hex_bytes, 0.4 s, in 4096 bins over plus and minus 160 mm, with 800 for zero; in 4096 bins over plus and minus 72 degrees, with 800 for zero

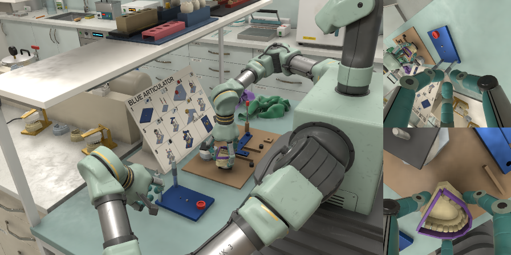R 81 707 1046, 0 100 0, 97 0 -24, 55, tips 0 -36 146, 30 17 146, -31 18 146. L -138 577 717, 27 75 61, -31 67 -68, 12, tips 0 14 147, 12 -7 146, -12 -7 147. Base. Camera 763, -3 48 88, 100 6 0

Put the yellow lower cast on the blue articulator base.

42372970B7FF8018C6B738007F180082881B80F7E08188107FD8077FE800800800EA8800800800800800800800800800800800800
